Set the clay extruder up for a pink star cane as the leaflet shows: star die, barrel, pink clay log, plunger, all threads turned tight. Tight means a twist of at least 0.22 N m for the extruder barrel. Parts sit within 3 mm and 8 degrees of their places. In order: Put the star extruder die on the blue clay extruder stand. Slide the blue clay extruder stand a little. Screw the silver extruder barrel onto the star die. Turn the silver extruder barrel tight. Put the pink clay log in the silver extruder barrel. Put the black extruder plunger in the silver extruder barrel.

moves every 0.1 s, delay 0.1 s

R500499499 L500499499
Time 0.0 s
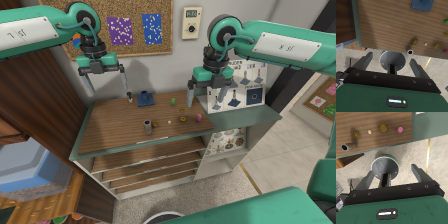C543 R532568336500600499598500520110e622528317 L443562349500600500598500521110e374519287

B500495500
B500483500
B500468500
B500455500
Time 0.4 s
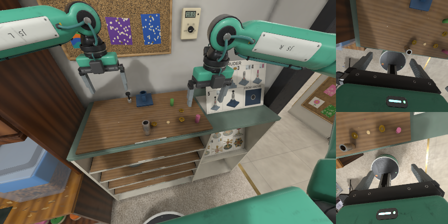C543 R532568336500600500598500520110e623528317 L443562349501600500598499521110e375520287

B500448500
B500447500
B500452500
B500463501
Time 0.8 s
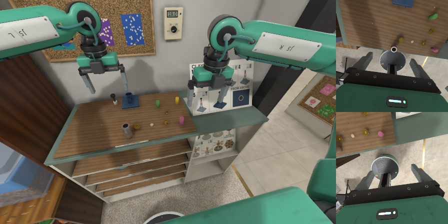C543 R532568336499600499598501520110e619528316 L443562349500600500598500521110e370519287

B500478500
B500492501
B500499508
B500500520
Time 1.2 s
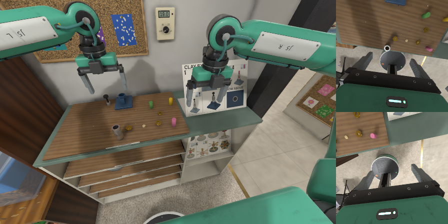C543 R531568336499600499598501520110e621528316 L442562349500600500598500521110e373520287

B500500532
B500499542
B501499551
B501499560
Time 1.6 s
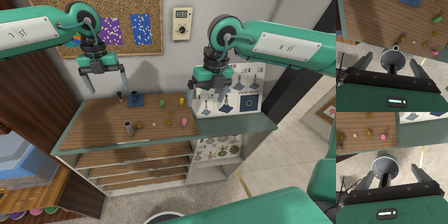C543 R532568336499600499598501520110e624528314 L443562349500600500598500521110e375519290

B500499567
B500499572
B501499575
B501499577
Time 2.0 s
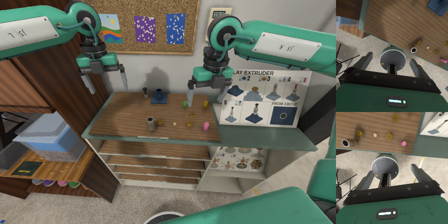C543 R532568336500600499598501520110e625528313 L443562349500600500598500521110e376519291

B500499577
B500499575
B501499571
L500499498 B501499565
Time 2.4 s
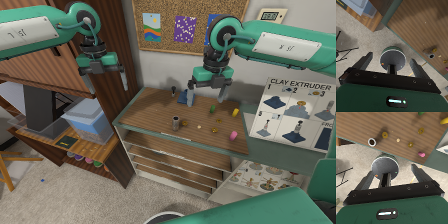C543 R532568336500600499598500520110e625528313 L443562349500600500598500521110e376519291

B500499557
B500500548
B500500539
B500499528
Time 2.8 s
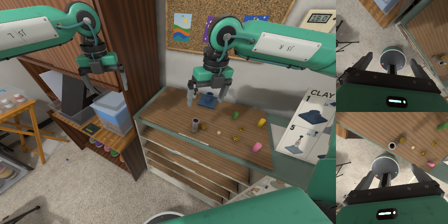C543 R532568336500600499598500520110e624528315 L443562349500600500598500521110e375520289

B500499516
hold
hold
hold
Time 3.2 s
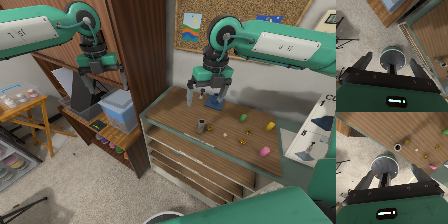C543 R532568336500600499598500520110e622528317 L443562349500600500598500521110e374520287

hold
R507504500500502500460
R516509501501503500460
R528516502501506500460
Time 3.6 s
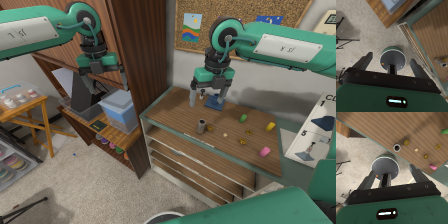C543 R534569337500600499598500518089e624529316 L443562349500600500598500521110e374519287

R536521503501508500478
R540524504502510500500
R541524504502511500500e529520471
R542525504502512500500
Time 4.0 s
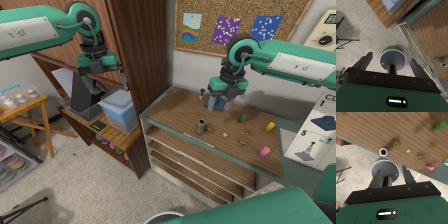C543 R550579339499600502600501505056e635537307 L443562349500600500598500521110e374520287

R542525505503513499500
R542525505503513499500
R542524504502513499500
R542525504502513499500
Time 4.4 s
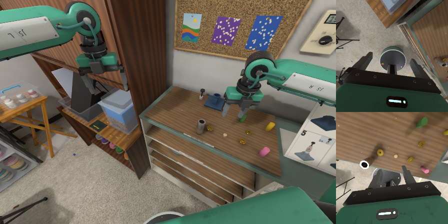C543 R568591342500600505599501486056e647547293 L443562349500600500598500521110e374520287

R542525505503513499500
R542524505503513499500
R542525504502513499500
R540526504502512499500
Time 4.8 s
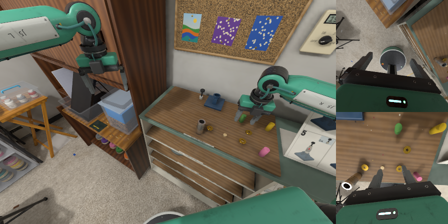C543 R587602345502600508594501466056e654555278 L443562349500600500598500521110e374520287

R538528504502511498500
R532527503502509498500
R523525502501507499500
R513520501501504499500
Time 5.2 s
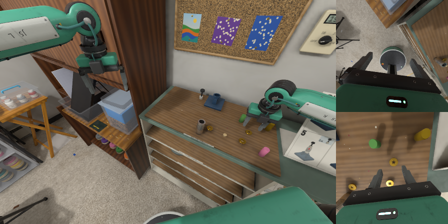C543 R603615347505599510588500452056e657559267 L443562349500600500598500521110e374520287

R505514499501502499500
R501506499
hold
hold
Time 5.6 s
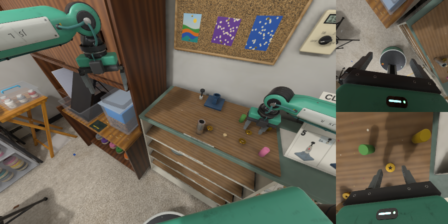C543 R605620347506599510586500450056e657560266 L443562349500600500598500521110e374520287

hold
hold
R499498498
R498497498
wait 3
R499500500
R499502501500501500500
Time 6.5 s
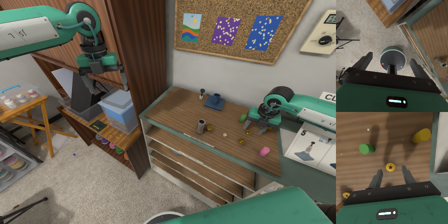C543 R605620347506599510586500450056e657560266 L443562349500600500598500521110e374520287

R499503501
R500503502
R500503502
R499504502
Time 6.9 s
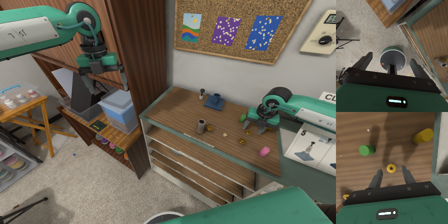C543 R605621348506599510586500449056e657560267 L443562349500600500598500521110e374520287

R499504501
R499504500
R499504499
R499504499
